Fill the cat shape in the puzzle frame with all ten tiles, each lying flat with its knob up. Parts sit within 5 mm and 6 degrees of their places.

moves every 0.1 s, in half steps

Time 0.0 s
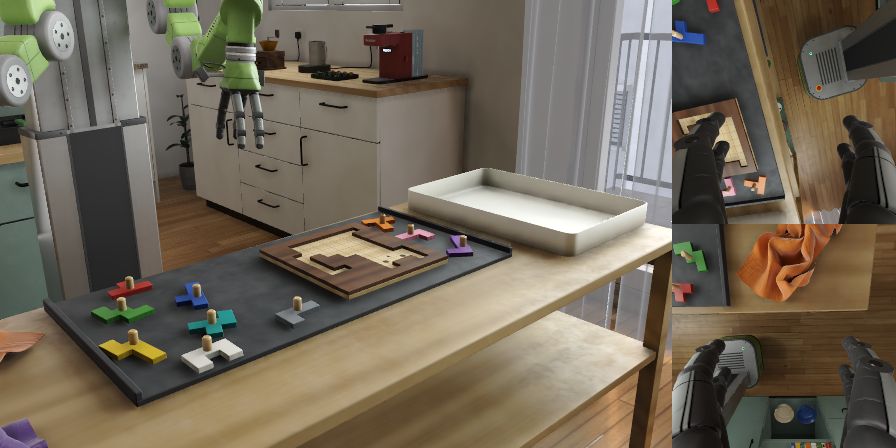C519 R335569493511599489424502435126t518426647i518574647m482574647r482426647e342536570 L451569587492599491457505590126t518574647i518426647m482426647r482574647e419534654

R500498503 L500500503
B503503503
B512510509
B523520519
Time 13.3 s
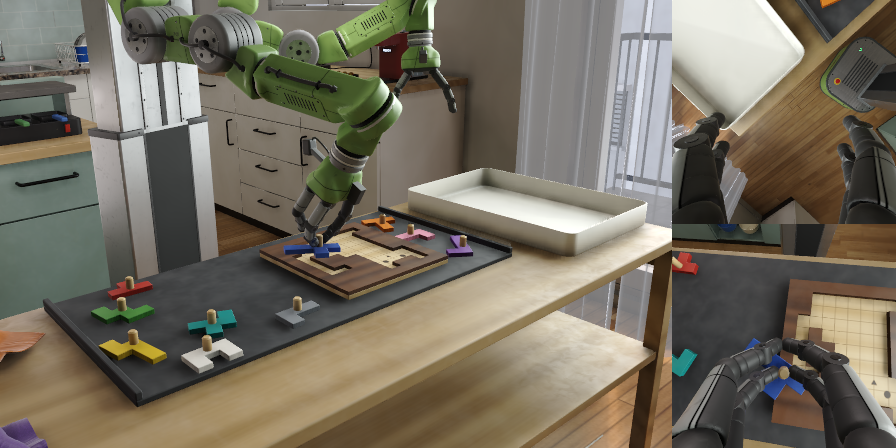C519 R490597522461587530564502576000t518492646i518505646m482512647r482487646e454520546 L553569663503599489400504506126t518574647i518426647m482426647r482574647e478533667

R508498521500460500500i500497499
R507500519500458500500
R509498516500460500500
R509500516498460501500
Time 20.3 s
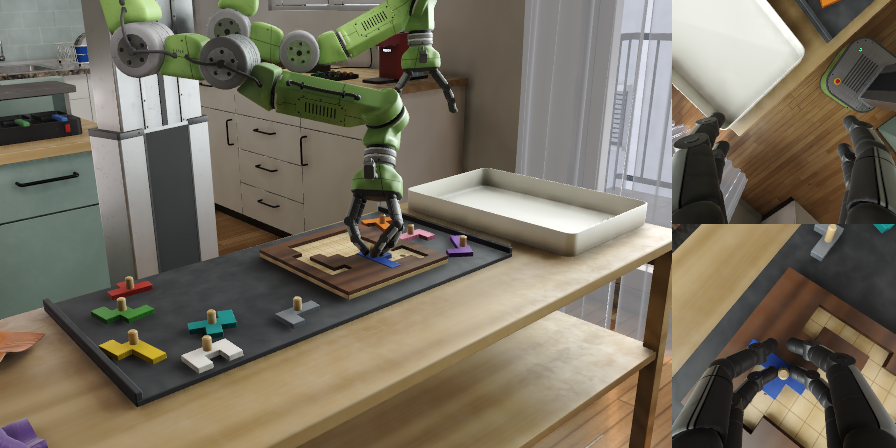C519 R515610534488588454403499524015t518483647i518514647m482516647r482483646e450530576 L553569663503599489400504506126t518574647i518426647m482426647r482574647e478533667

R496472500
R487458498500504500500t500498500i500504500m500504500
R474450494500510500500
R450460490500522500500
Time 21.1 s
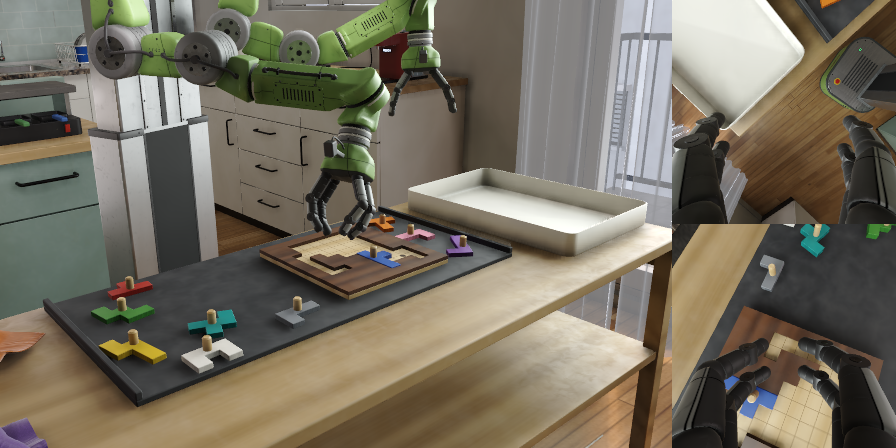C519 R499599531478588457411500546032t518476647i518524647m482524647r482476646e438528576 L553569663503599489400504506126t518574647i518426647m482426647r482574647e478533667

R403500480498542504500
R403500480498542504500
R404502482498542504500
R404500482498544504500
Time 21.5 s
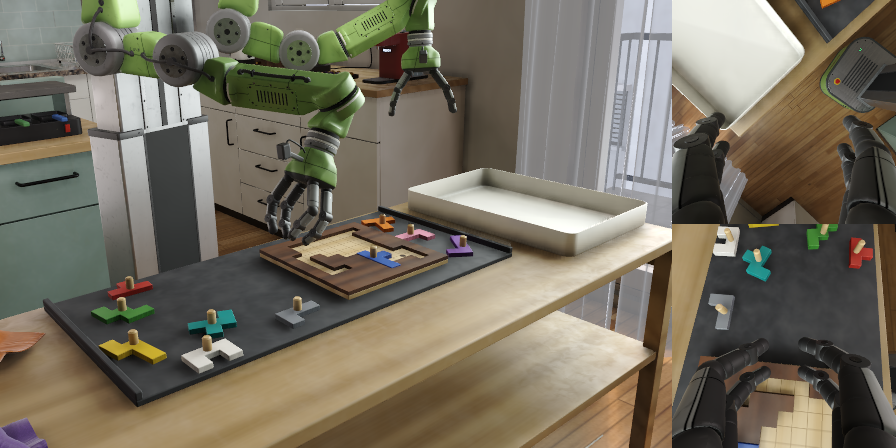C519 R477599527464587466430499572032t518476647i518524647m482524647r482476646e429529575 L553569663503599489400504506126t518574647i518426647m482426647r482574647e478533667

R404500482498544504500
R403500480498542504500
R403500480498542504500
R406500481498542504500
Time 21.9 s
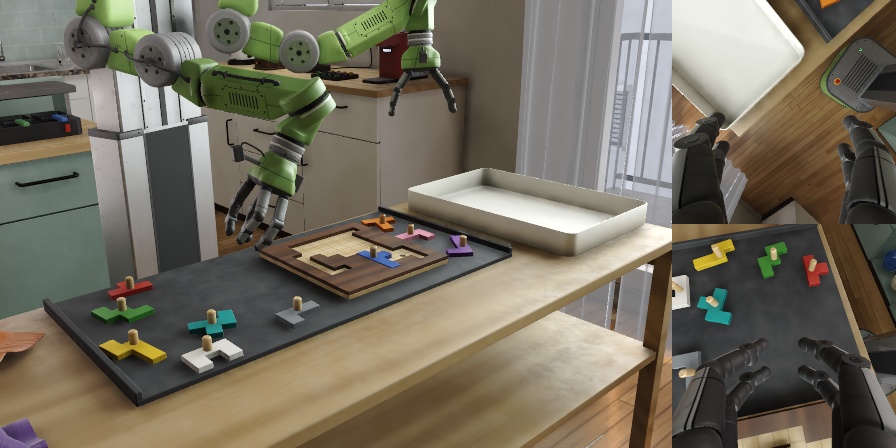C519 R458599523454586477455499589032t518476647i518524647m482524647r482476646e421528574 L553569663503599489400504506126t518574647i518426647m482426647r482574647e478533667

R407500480498542504500
R411500478499542505500
R414500476500542504500
R415500473500542504500
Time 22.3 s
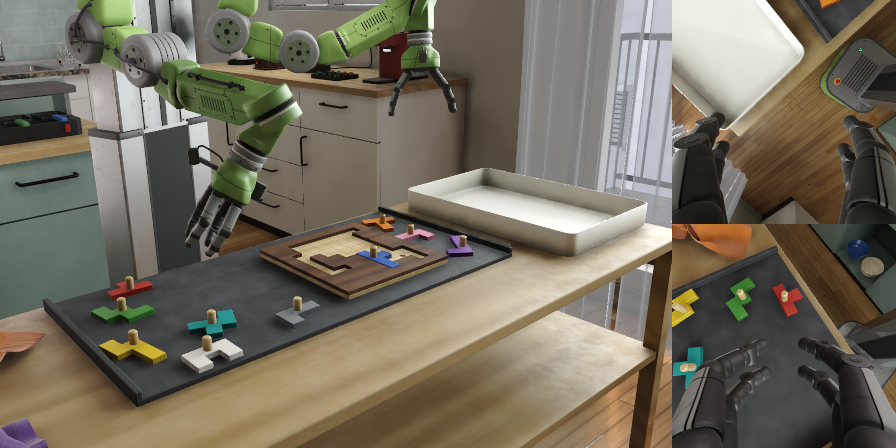C519 R440599519447584491483499598032t518476647i518524647m482524647r482476646e415529573 L553569663503599489400504506126t518574647i518426647m482426647r482574647e478533667

R413500474498540504500
R414500478498538504500
R413500481500538504500
R419498487500534504500
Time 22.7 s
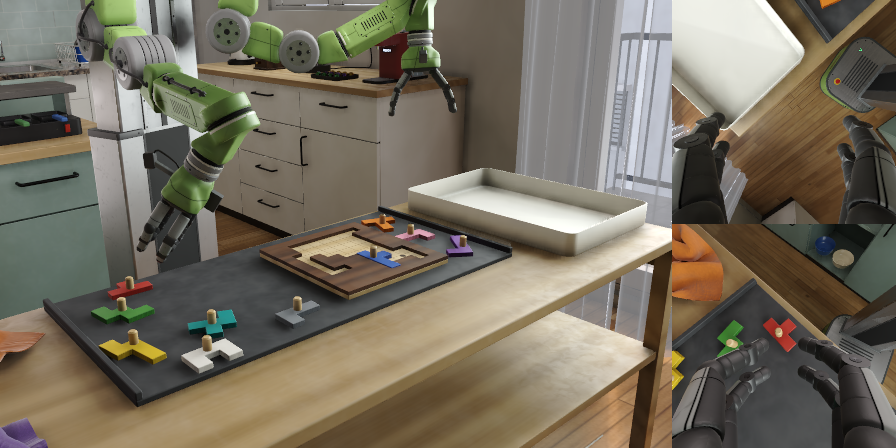C519 R422599515445583506511500599032t518476647i518524647m482524647r482476646e411529571 L553569663503599489400504506126t518574647i518426647m482426647r482574647e478533667

R428502491499530503500
R441510497499524503500
R453518502499518503500
R471520503499510503500
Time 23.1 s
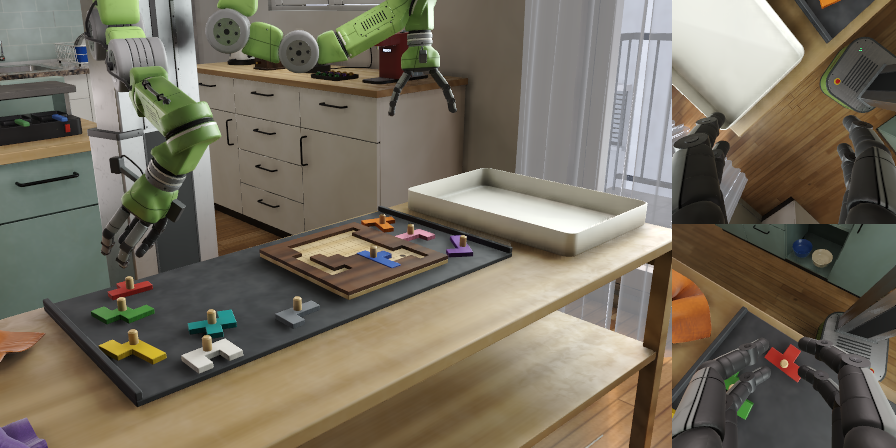C519 R411601514446582516528500596032t518476647i518524647m482524647r482476646e409530570 L553569663503599489400504506126t518574647i518426647m482426647r482574647e478533667

R485520502
R496512500
R498506501500500500500
hold
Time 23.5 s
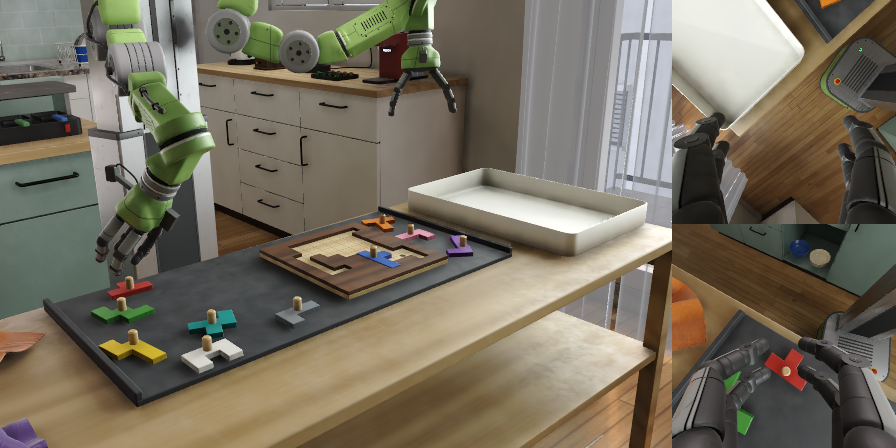C519 R408604514445582517530500595032t518476647i518524647m482524647r482476646e408532570 L553569663503599489400504506126t518574647i518426647m482426647r482574647e478533667

hold
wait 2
R499510503t500506500i500495500m500495500r500505500
R498522504
R498528504t500506500i500495500m500495500
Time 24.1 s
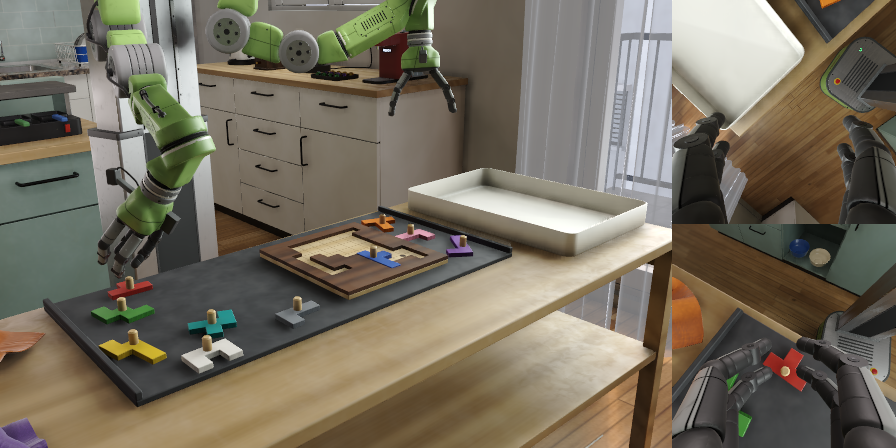C519 R408606515445582517530500595025t518480647i518521647m482521647r482479646e409533570 L553569663503599489400504506126t518574647i518426647m482426647r482574647e478533667

R498526504t500506500i500495500m500495500r500505500
R499522503t500506500i500495500m500495500r500505500
R498516501t500506500i500495500m500495500
Rt500506500i500495500m500495500r500505500
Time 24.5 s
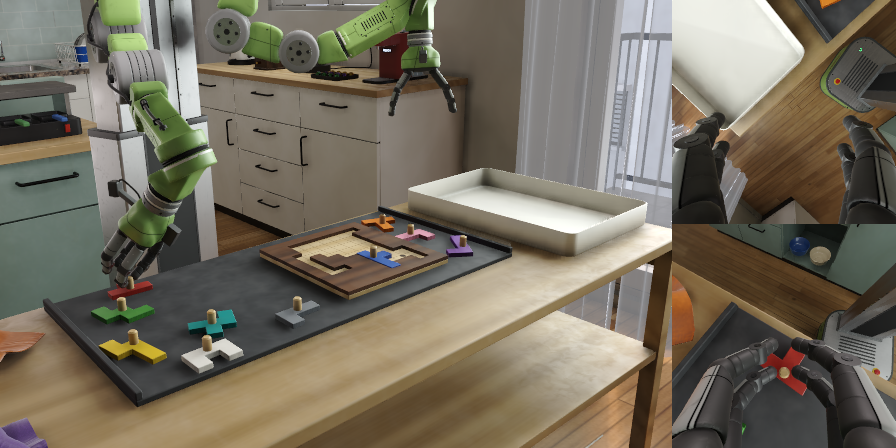C519 R408611515445582517531500595012t518487647i518515647m482516647r482484646e409536569 L553569663503599489400504506126t518574647i518426647m482426647r482574647e478533667

R498502501t500506500i500495500m500495500r500505500
Rt500506500i500495500m500495500r500505500
Rt500505500i500495500m500499500r500501500
Ri500495500r500500499
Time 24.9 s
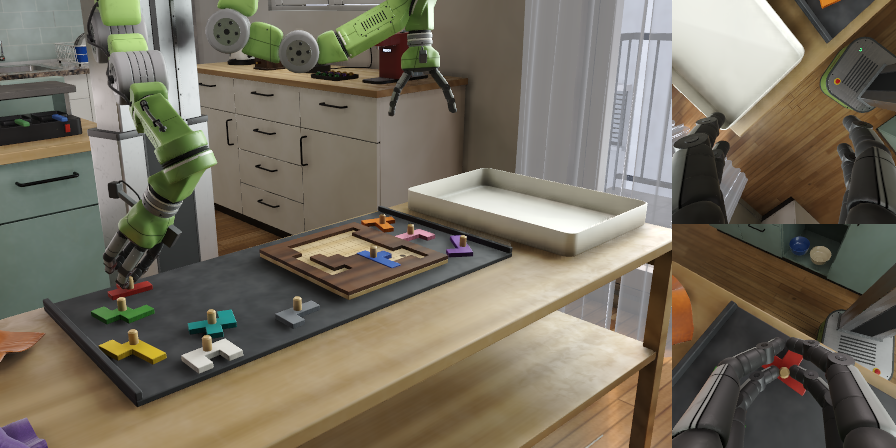C519 R408611515445582517531500595000t518494647i518510647m482513648r482487647e409536569 L553569663503599489400504506126t518574647i518426647m482426647r482574647e478533667

Ri500494500
Rt500503498i500496498m500494498r500505498
Rt500505498i500495497m500492497r500507498
Rr500508498
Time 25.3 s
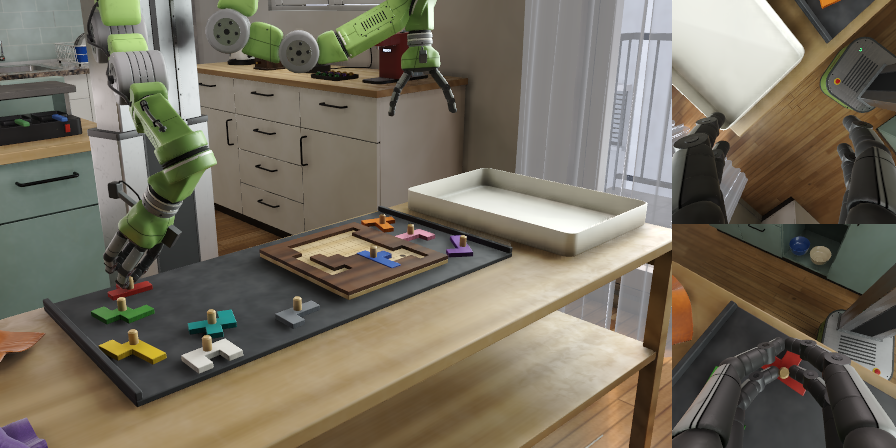C519 R408611515445582517530500595000t518495647i518508647m482512647r482487646e409536569 L553569663503599489400504506126t518574647i518426647m482426647r482574647e478533667

Rr500507498
hold
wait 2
R498486501
R498472501e497498506
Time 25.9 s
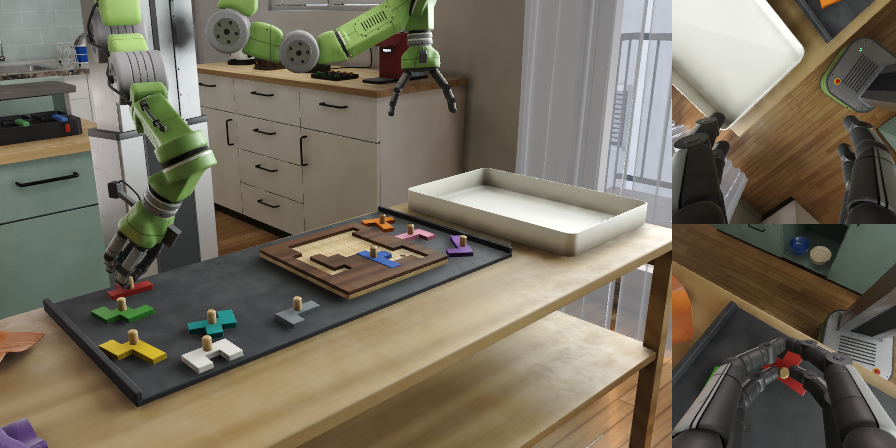C519 R408610515445582517530500595000t518496647i518509647m482512647r482487647e409536569 L553569663503599489400504506126t518574647i518426647m482426647r482574647e478533667

R499452503t500503498i500495498e494498510
R504440500500498500500e496494509
R522440494500488500500e503492505
R541452488500476500500e512498500 Le500498500
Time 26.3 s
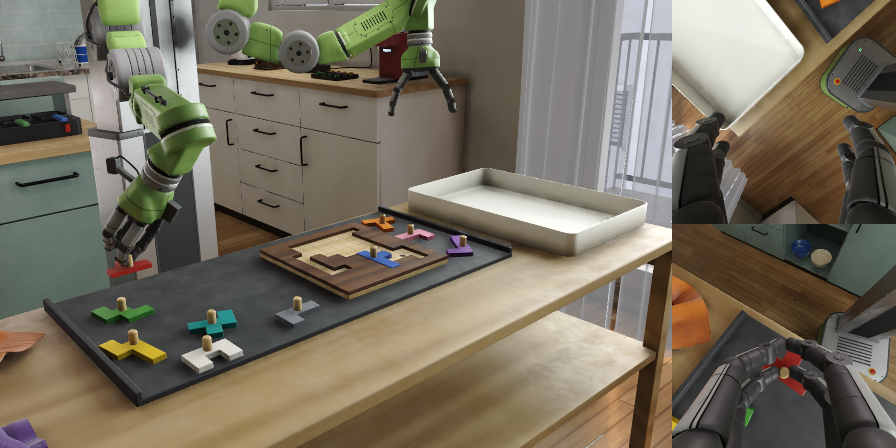C519 R410600514445582515527501596000t518496646i518508647m482512647r482487647e408535572 L553569663503599489400504506126t518574647i518426647m482426647r482574647e478533667

R558472489501466502500i500496498e517502497 Le500496500
R568488490501460502500t500503499
R571498498500458500500
R569500507500460500500
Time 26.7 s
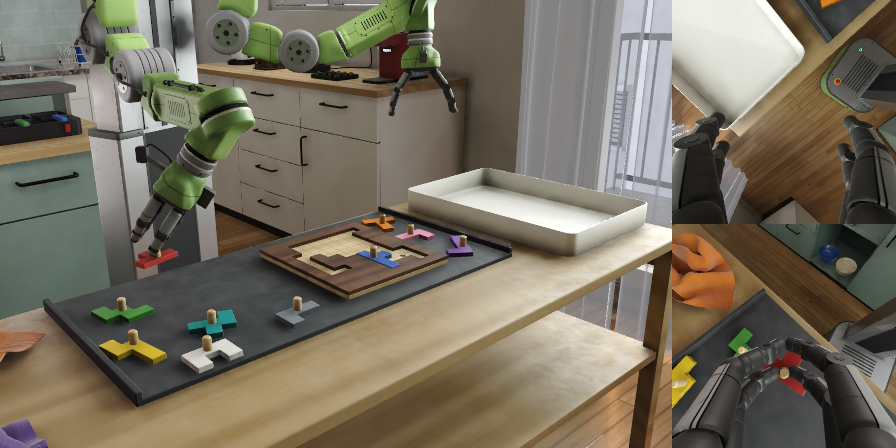C519 R423596512442582500501500600000t518496646i518509646m482512647r482487647e411535572 L553569663503599489400504506126t518574647i518426647m482426647r482574647e478533667

R563500517498460501500t500502498
R556500525497460499500
R550500534499458498500
R541500539499458498500
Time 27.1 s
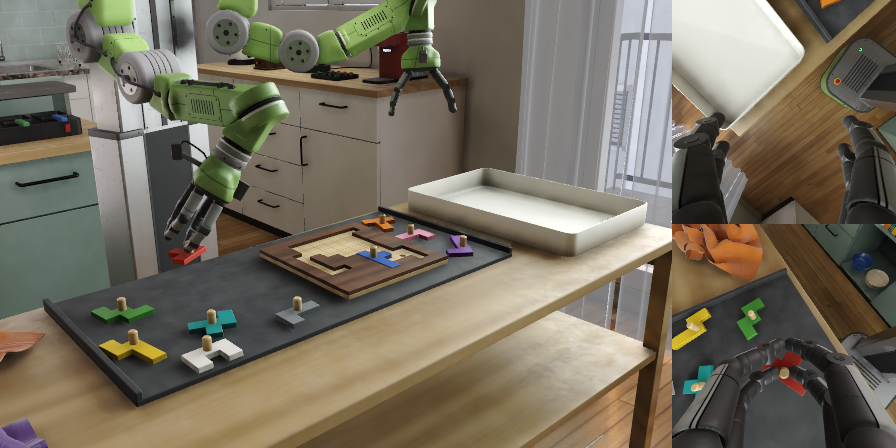C519 R436596516445581483472501596000t518495646i518508646m482512647r482487647e412536576 L553569663503599489400504506126t518574647i518426647m482426647r482574647e478533667

R534500543500458500500
R528500544500460500500
R524500546500460500500
R522500545499460498500
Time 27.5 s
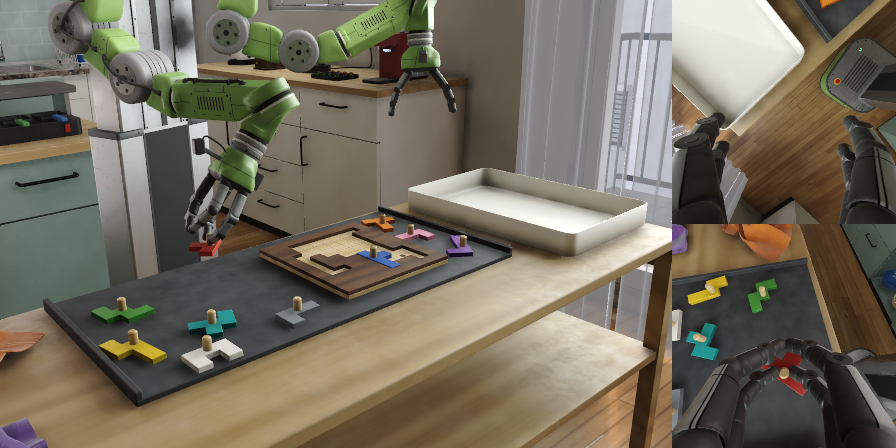C519 R443596525452581467446502584000t518495646i518508646m482512647r482487647e406537582 L553569663503599489400504506126t518574647i518426647m482426647r482574647e478533667

R524500542499460498500
R526498536500460500500
R529500534500460500500
R532500532499458498500
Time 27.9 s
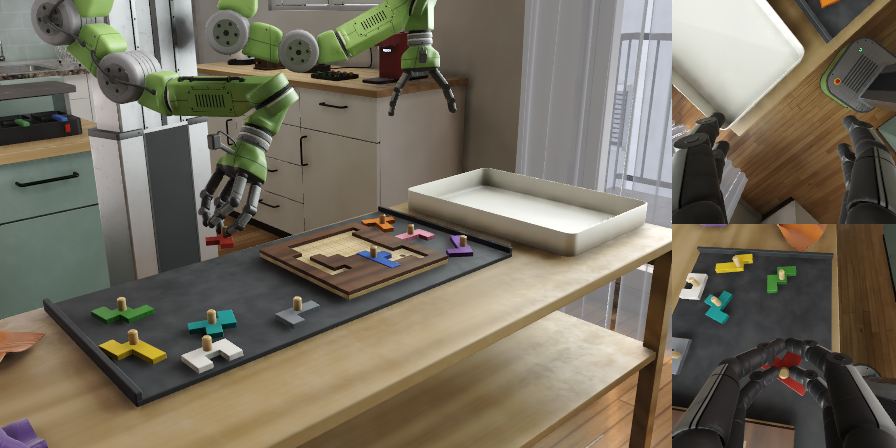C519 R449596532463581454424502565000t518495646i518508646m482512647r482487647e399537586 L553569663503599489400504506126t518574647i518426647m482426647r482574647e478533667

R537500532499458498500
R539500531500460500500
R539500528500460500500
R539500528499460498500
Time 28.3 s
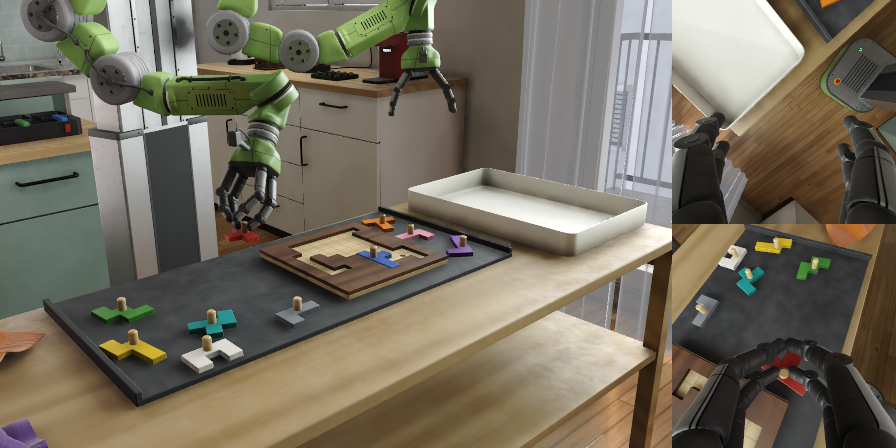C519 R457596538478581445408503540000t518495646i518508646m482512647r482487647e395538586 L553569663503599489400504506126t518574647i518426647m482426647r482574647e478533667

R540500530499458498500
R540498530499458498500
R539498528501458497500
R539498528501460497500
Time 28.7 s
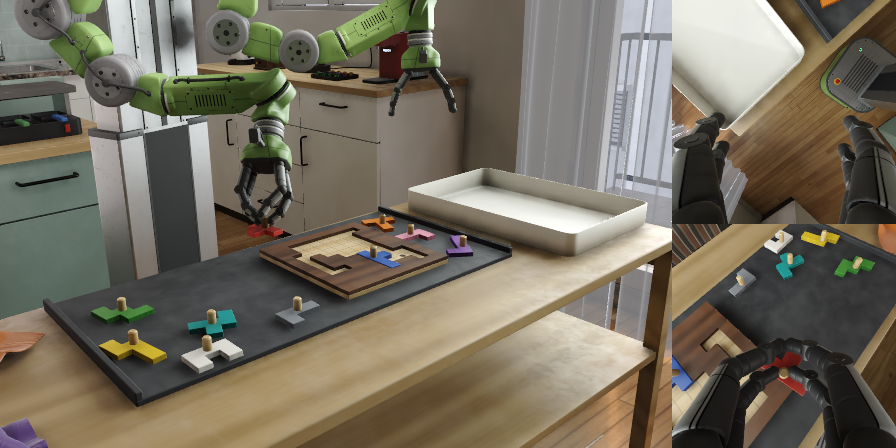C519 R467596544496580440401504511000t518495646i518508646m482512647r482487647e392539586 L553569663503599489400504506126t518574647i518426647m482426647r482574647e478533667

R541500527499460498500
R541500527499458498500
R541498527501458497500
R539498528501458497500
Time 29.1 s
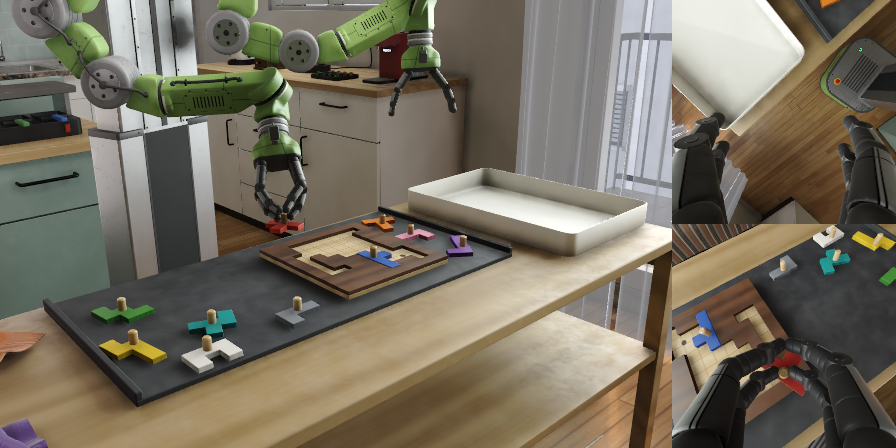C519 R475596549512580441401505486000t518495646i518508646m482512647r482487647e390540585 L553569663503599489400504506126t518574647i518426647m482426647r482574647e478533667

R539500528499458498500
R538500526499458498500
R540498525501460497500
R540498525502460499500
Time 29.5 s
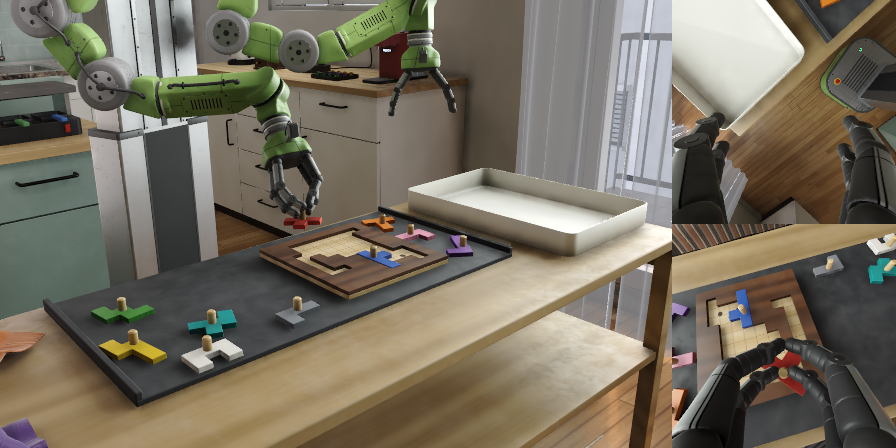C519 R484596554529580447409505458000t518495646i518508646m482512647r482487647e389540585 L553569663503599489400504506126t518574647i518426647m482426647r482574647e478533667

R540500525502458499500
R540500525501458497500
R540498525501458497500
R538498526501458497500
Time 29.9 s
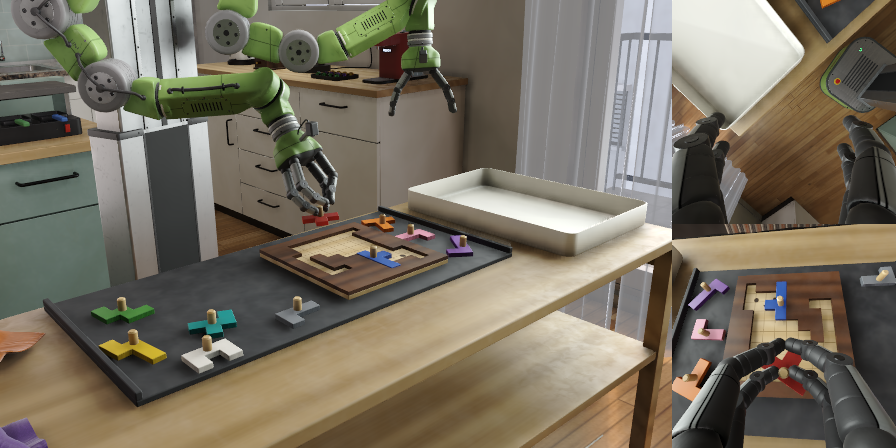C519 R493596560543580458425506434000t518495646i518508646m482512647r482487647e389541585 L553569663503599489400504506126t518574647i518426647m482426647r482574647e478533667

R536498526501458497500i500497499
R533500525501460497500
R527498523501460497500
R520500523502462499500
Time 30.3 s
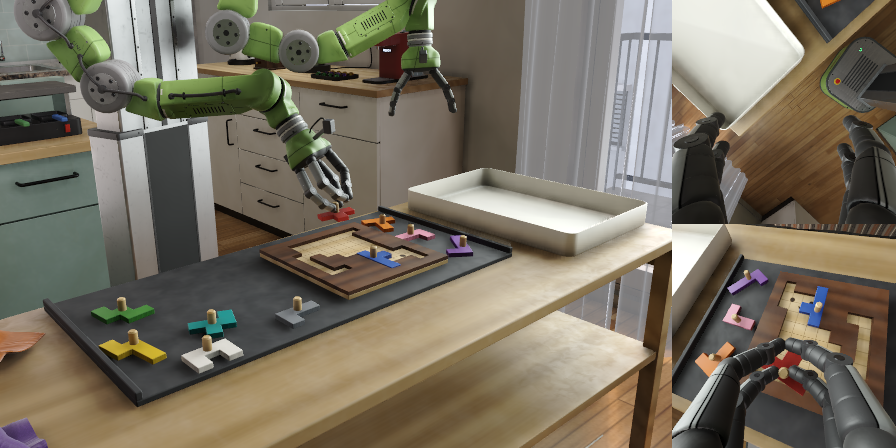C519 R502596566556579474450507413000t518495646i518508646m482512647r482487647e390542586 L553569663503599489400504506126t518574647i518426647m482426647r482574647e478533667

R515504521502466499500
R511512519499472498500
R506526515499480498500
R502536511502486499500
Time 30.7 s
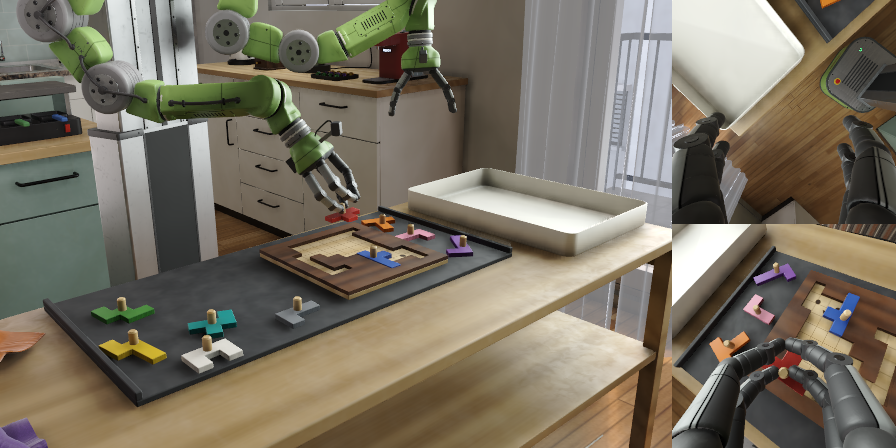C519 R505599570560579486469507405000t518495646i518508646m482512647r482487647e391542586 L553569663503599489400504506126t518574647i518426647m482426647r482574647e478533667

R500534504
R498524501
R498512501500500500500
hold
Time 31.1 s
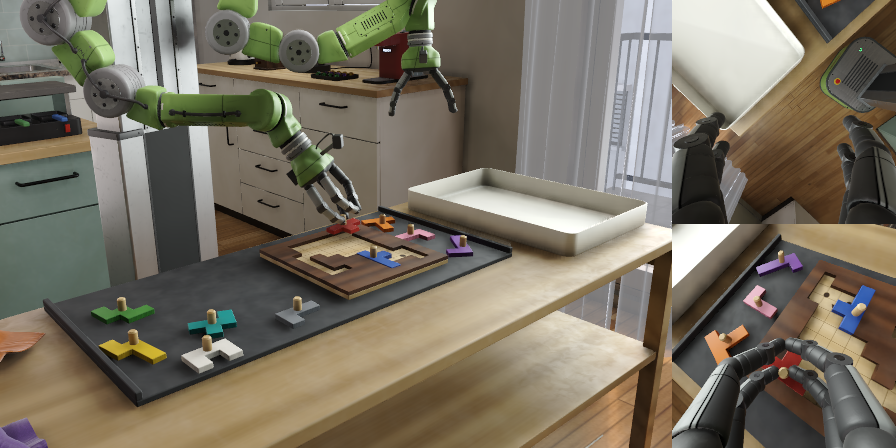C519 R505605571560579488472508404000t518495646i518508646m482512647r482487647e391544586 L553569663503599489400504506126t518574647i518426647m482426647r482574647e478533667

hold
R497498499
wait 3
R497502499
R496504498501500497500
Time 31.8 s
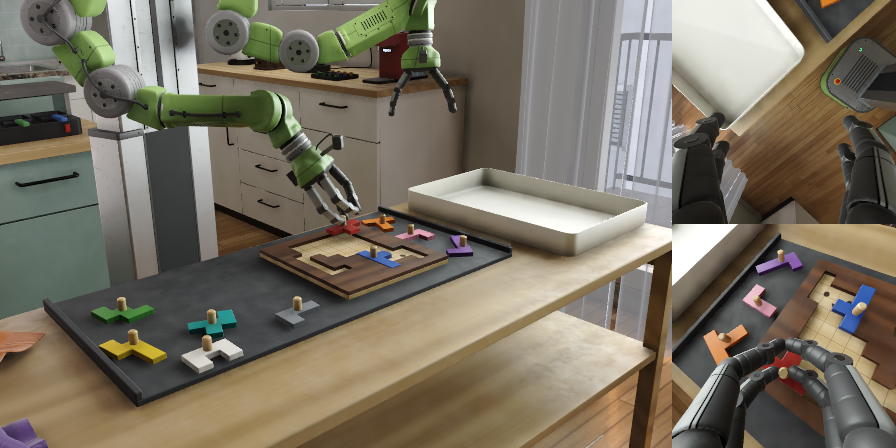C519 R505605571560579488472508404000t518495646i518508646m482512647r482487647e391544586 L553569663503599489400504506126t518574647i518426647m482426647r482574647e478533667

R496506498e494514501 Le500498500
R496504498e496516500 Le500496500
R497504499
R498502501
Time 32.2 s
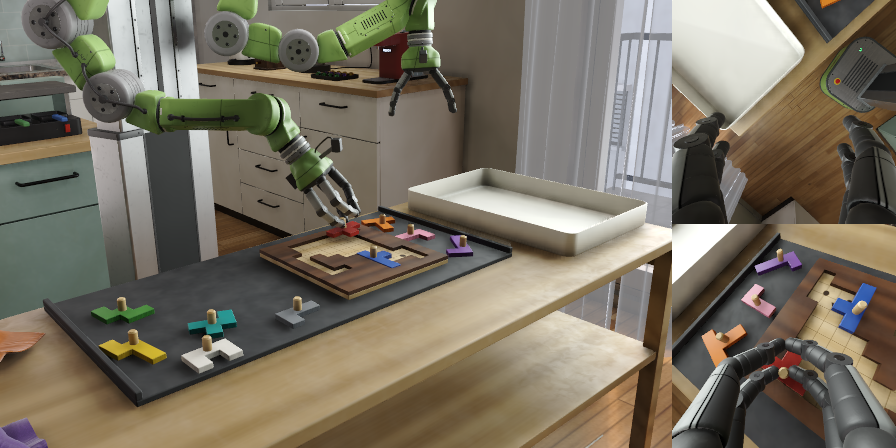C519 R505606570561578489472508404000t518495646i518508646m482512647r482487647e391546587 L553569663503599489400504506126t518574647i518426647m482426647r482574647e478533667

R495504503
R495504503
R496504505498500504500
R499504503496500505500
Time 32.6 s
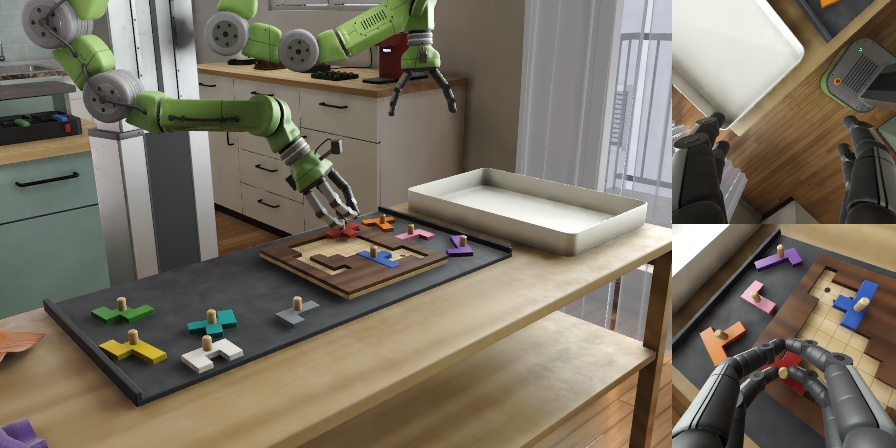C519 R505607571560579488472507404000t518495646i518508646m482512647r482487647e391547587 L553569663503599489400504506126t518574647i518426647m482426647r482574647e478533667

R502504503494500506500
R502506503494500506500
R503504505495500507500
R503504505495500507500
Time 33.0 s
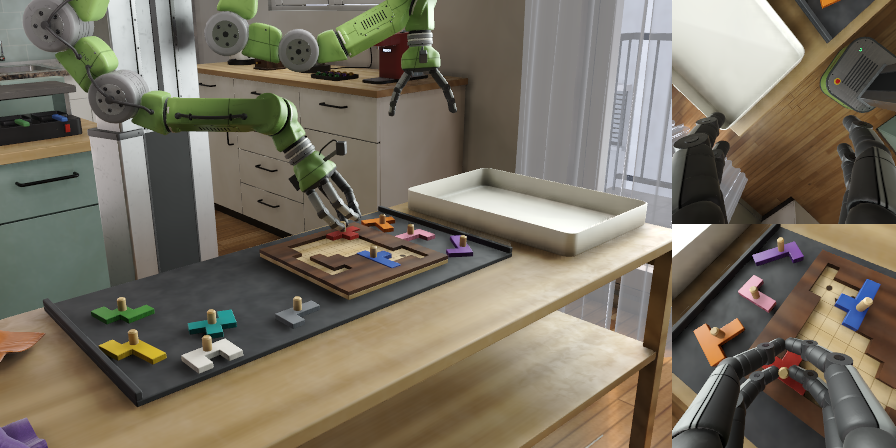C519 R505608572556581485472502404000t518495646i518508646m482512647r482487647e393547586 L553569663503599489400504506126t518574647i518426647m482426647r482574647e478533667

hold
hold
hold
hold
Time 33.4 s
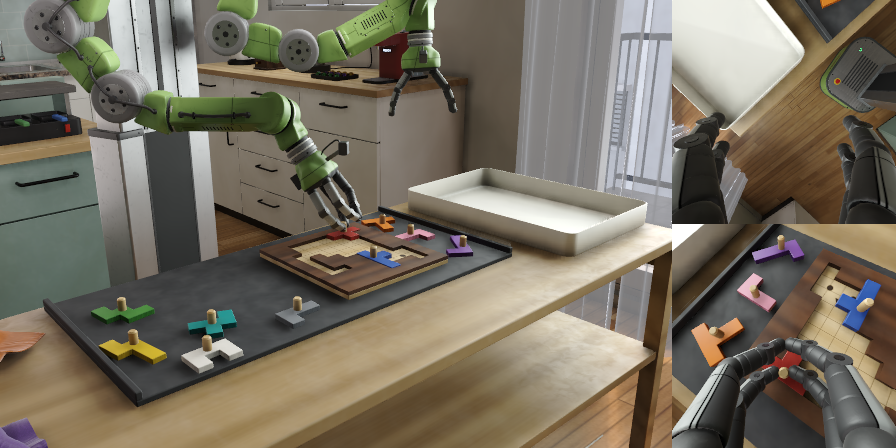C519 R506609572555582484472500404000t518495646i518508646m482512647r482487647e395547586 L553569663503599489400504506126t518574647i518426647m482426647r482574647e478533667

hold
R498500501
hold
hold
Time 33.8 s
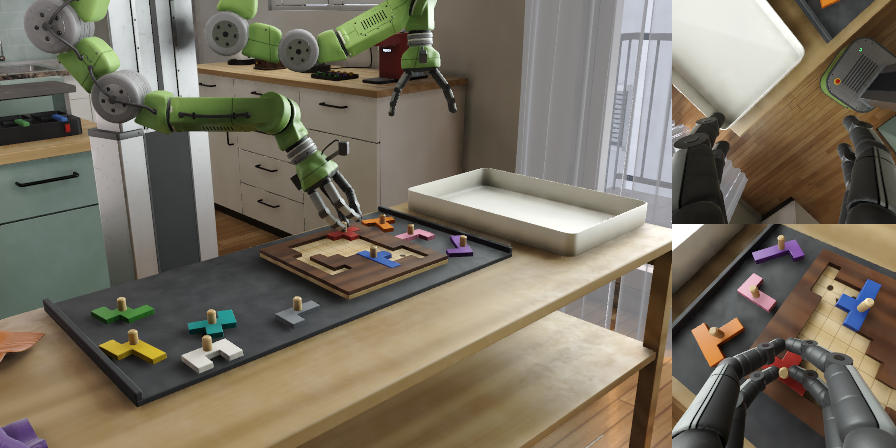C519 R506609572555582484472500404000t518495646i518508646m482512647r482487646e395547586 L553569663503599489400504506126t518574647i518426647m482426647r482574647e478533667

R497500502
Rt500499500i500499499m500495498r500504499
R498502501t500490501i500507500m500502499r500497500
R498500501t500482501i500515501m500509500r500491500
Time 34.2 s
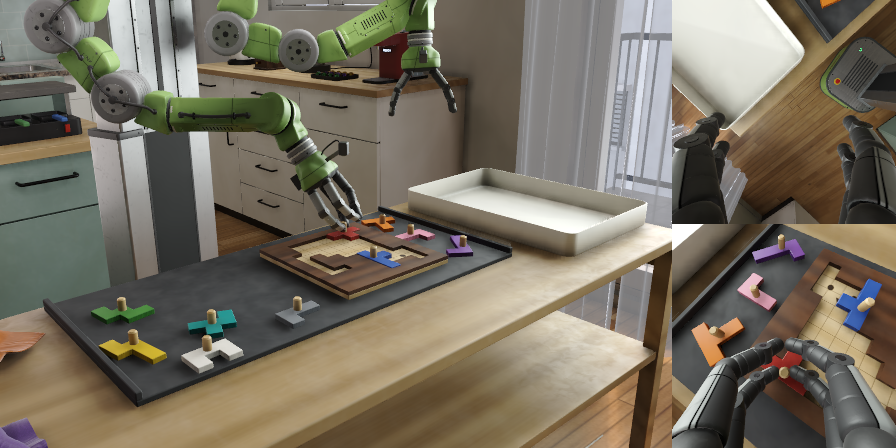C519 R506609572555582484472500404005t518490646i518511646m482514647r482486647e395547586 L553569663503599489400504506126t518574647i518426647m482426647r482574647e478533667

R498496501t500482501i500516501m500511500r500489500
R498486501m500510500
R498476501m500505500
R503464505
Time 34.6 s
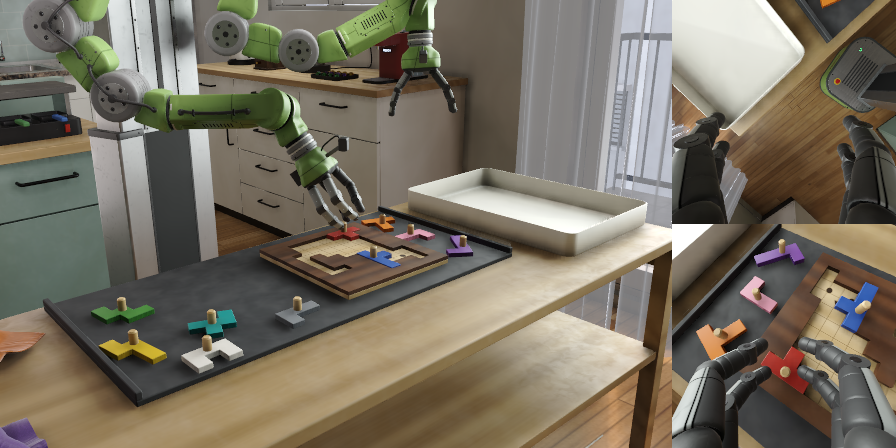C519 R506606572555582484472501404034t518475647i518525647m482524647r482477647e394546586 L553569663503599489400504506126t518574647i518426647m482426647r482574647e478533667

R511456512
R528462528500498500500t500501500i500499500
R545474546
R556486557498496501500
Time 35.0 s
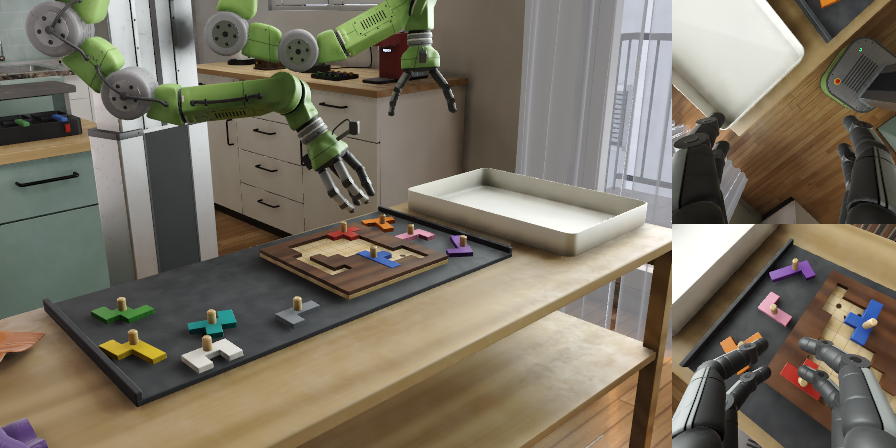C519 R513599579555582484473500404033t518476647i518524647m482524647r482476647e399545585 L553569663503599489400504506126t518574647i518426647m482426647r482574647e478533667

R560494560
R554500554
R546504547502498499500
R534510536
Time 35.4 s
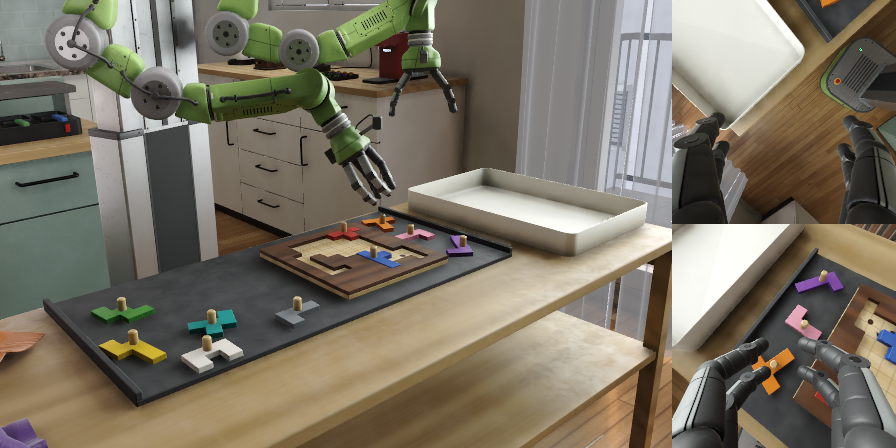C519 R524600590555582485474500403032t518476647i518524647m482524647r482476647e412546587 L553569663503599489400504506126t518574647i518426647m482426647r482574647e478533667

R524518525
R512520514500498500500
R504516507
R499510503
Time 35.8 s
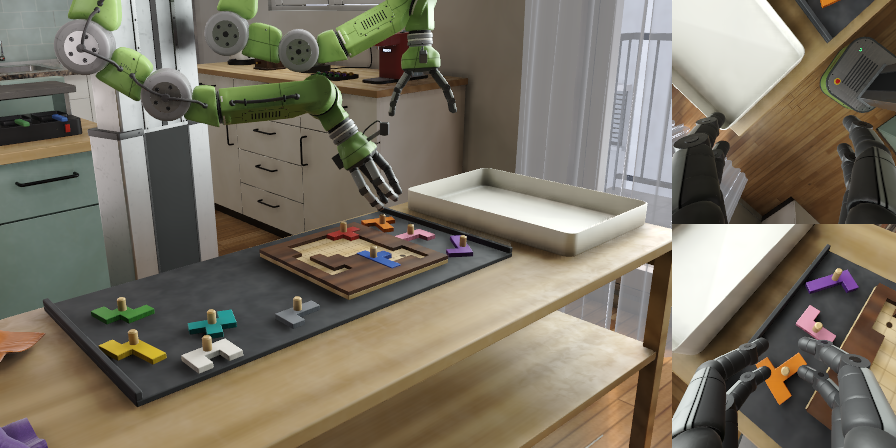C519 R527604593555582485475499403032t518476647i518524647m482524647r482476647e416547588 L553569663503599489400504506126t518574647i518426647m482426647r482574647e478533667

hold
hold
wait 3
R496498498
hold
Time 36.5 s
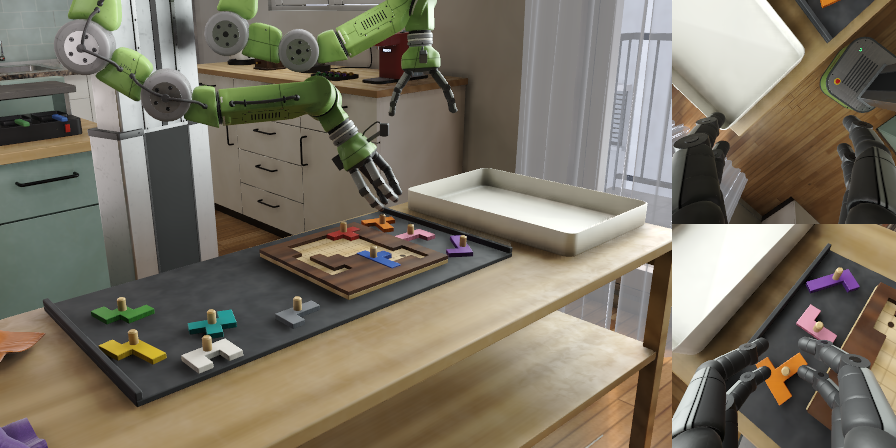C519 R527604592555582485475500403032t518476647i518524647m482524647r482476647e416547588 L553569663503599489400504506126t518574647i518426647m482426647r482574647e478533667

hold
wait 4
R499510498t500506500i500495500m500495500r500505500e502490499
R498522497
R498528497t500506500i500494500m500495500r500505500
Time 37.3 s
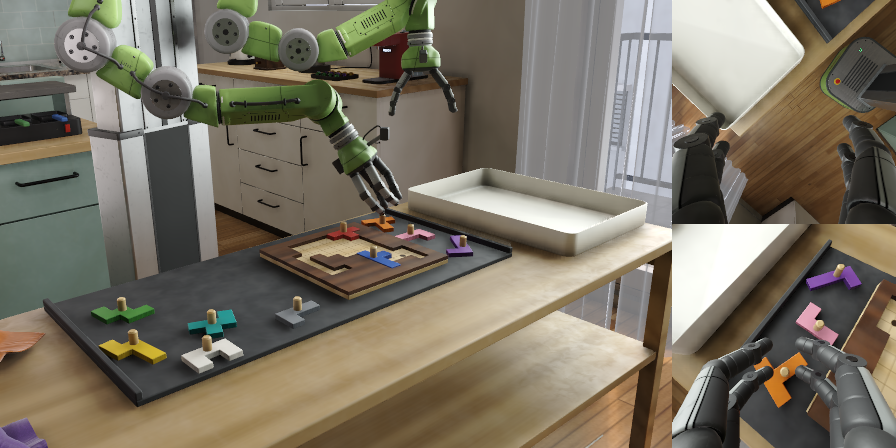C519 R527607592555582485475500403023t518481647i518520647m482520647r482480647e416546588 L553569663503599488400504506126t518574647i518426647m482426647r482574647e478532667

R497528499502500499500t500506500i500494500m500495500r500505500
R497522499t500506500i500494500m500495500r500505500
R497516499t500506500i500494500m500495500r500505500
R497510499t500506500i500494500m500494500r500505500
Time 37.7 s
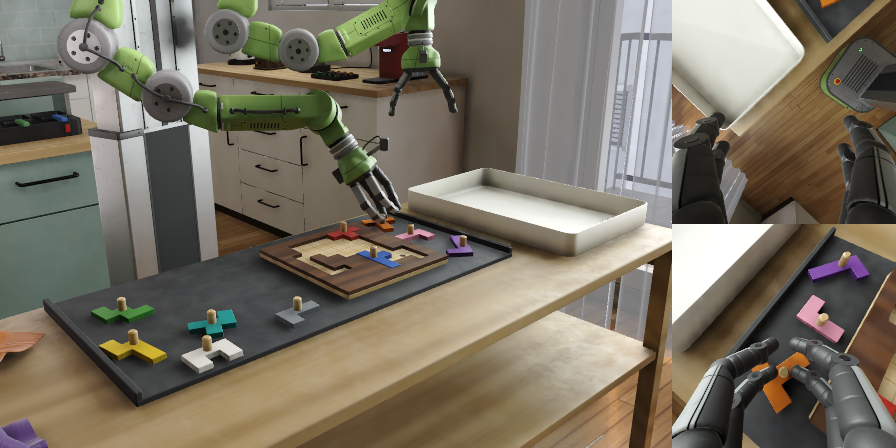C519 R527611592555582486475500403010t518488647i518514647m482515647r482485647e417547588 L553569663503599489400504506126t518574647i518426647m482426647r482574647e478532667

Rt500506500i500494500m500494500r500505500
Rt500506500i500494500m500494500r500505500
Rt500505500i500494500m500500499r500500499
Rt500502499i500497499m500496498r500504499
Rt500503498i500495497m500492497r500507497
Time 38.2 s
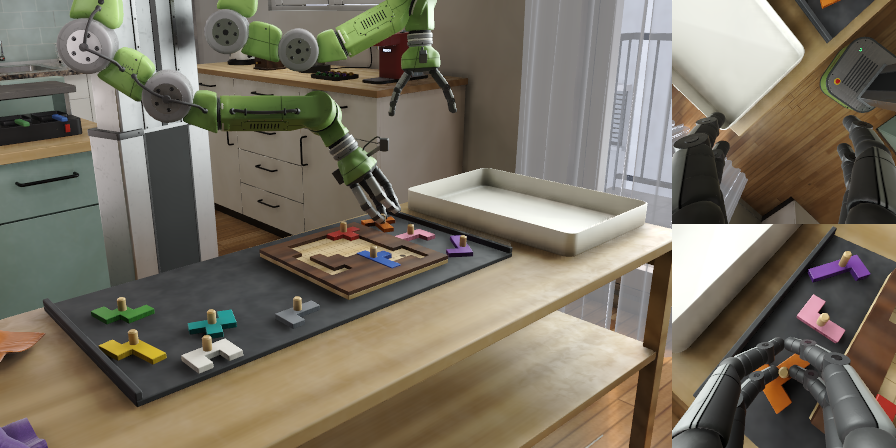C519 R527612592556582486475500403000t518494647i518508647m482513647r482486647e417547588 L553569663503599489400504506126t518574647i518426647m482426647r482574647e478532667

hold
hold
hold
R497486499e500484500
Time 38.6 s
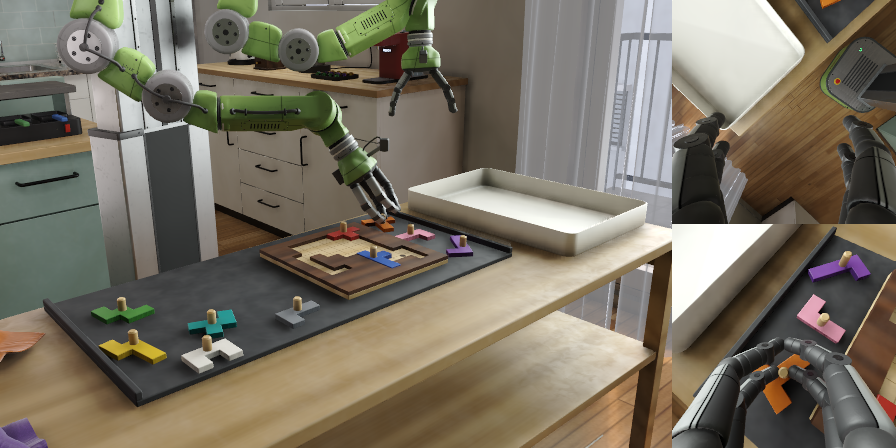C519 R527612592556582486475500403000t518494646i518507646m482512647r482487647e417547588 L553569663503599489400504506126t518574647i518426647m482426647r482574647e478532667

R497472499
R499452498
R498444497500504500500
R502436483499512498500
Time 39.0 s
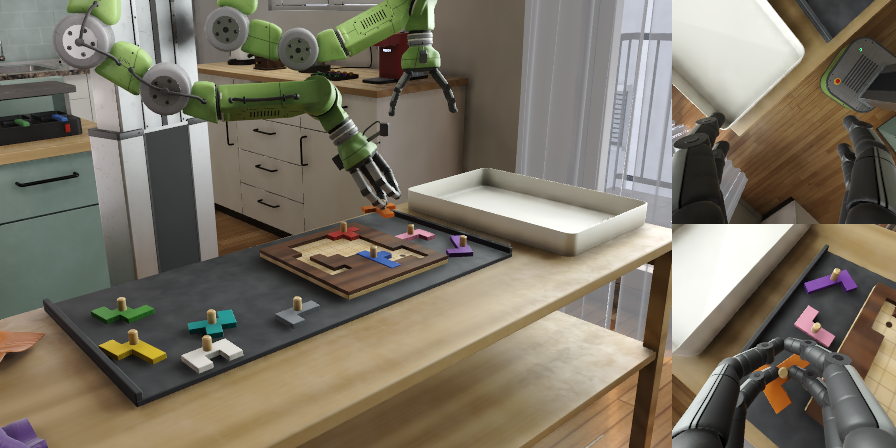C519 R527602591555582485473501404000t518494646i518507646m482512647r482487647e416544588 L553569663503599489400504506126t518574647i518426647m482426647r482574647e478532667

R501444465499522498500
R501464451499532498500
R503486441497538499500
R503498438496540498500
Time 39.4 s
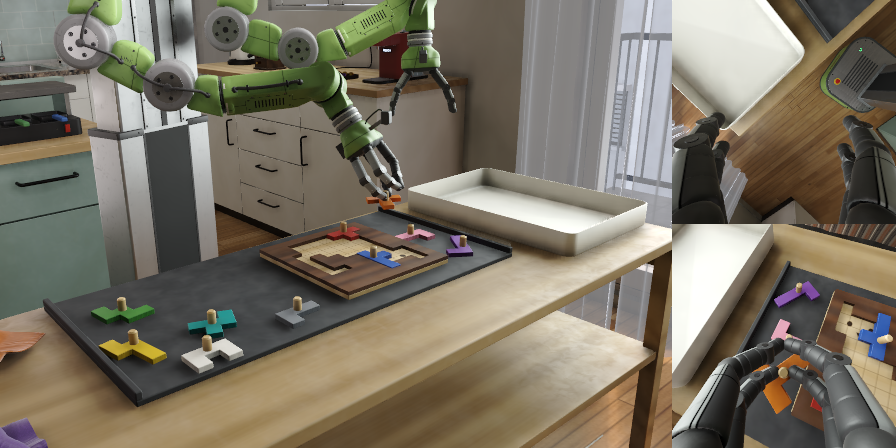C519 R528596581551581472452500412000t518494646i518507646m482512647r482487647e418542588 L553569663503599489400504506126t518574647i518426647m482426647r482574647e478532667

R503498438496542498500
R502498439498542497500
R503496438498542497500
R501500437497540499500
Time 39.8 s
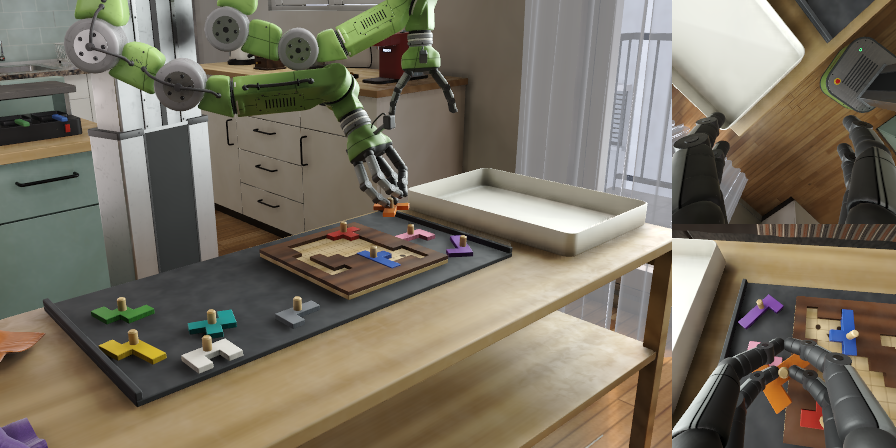C519 R528596568543580457429500430000t518494646i518507646m482512647r482487647e424542588 L553569663503599489400504506126t518574647i518426647m482426647r482574647e478532667

R503498438497540499500
R502498439497540499500
R504498440497540499500
R503498438497540499500i500497499
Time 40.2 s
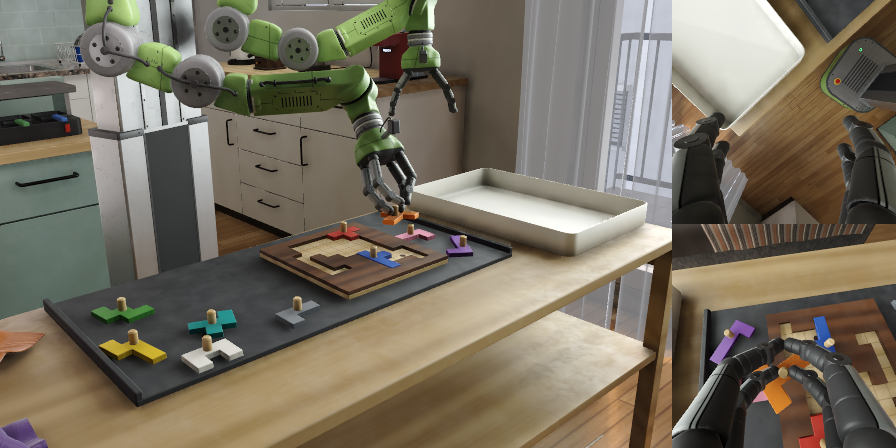C519 R529596556531579447414499449000t518494646i518507646m482512647r482487647e433540587 L553569663503599489400504506126t518574647i518426647m482426647r482574647e478532667

R502498439497540499500
R501498442496540500500t500502499
R501498446496536500500i500497498
R502504452497532499500
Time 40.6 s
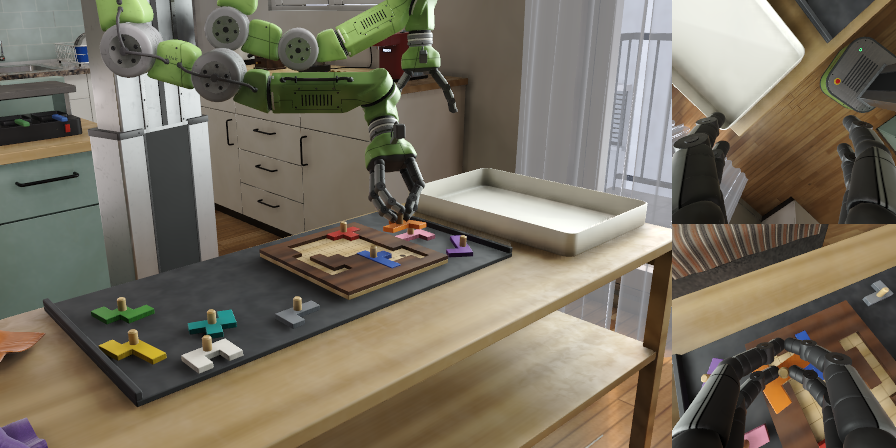C519 R530596543513577438403498478000t518494646i518507646m482512647r482487647e444537584 L553569663503599489400504506126t518574647i518426647m482426647r482574647e478532667

R502512460497526499500
R500526472499518498500
R497534483499512498500
R496534493t500502499
